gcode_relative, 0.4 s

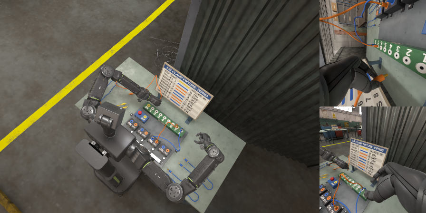R 372 -420 435, -15 55 -82, 97 26 0, 14, tips 12 21 104, 13 58 105, 6 36 63, -9 34 55, -18 33 50. L 537 -25 158, 66 -13 -74, 19 98 -1, 3, tips 14 -27 105, 14 -48 105, 5 -38 52, -9 -36 47, -19 -35 42. Base. Camera -123 -365 1652, 38 19 -90, 62 -78 10

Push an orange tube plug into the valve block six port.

T1 G91 G1 X0.1 Y-0.4 Z-0.1 A0.0 B0.0 C0.0 S13.5
T2 G91 G1 X0.1 Y-97.4 Z-32.3 A-0.5 B-3.0 C-4.9 S0.5
T2 M100 (thumb) -2.2 -0.2 0.0
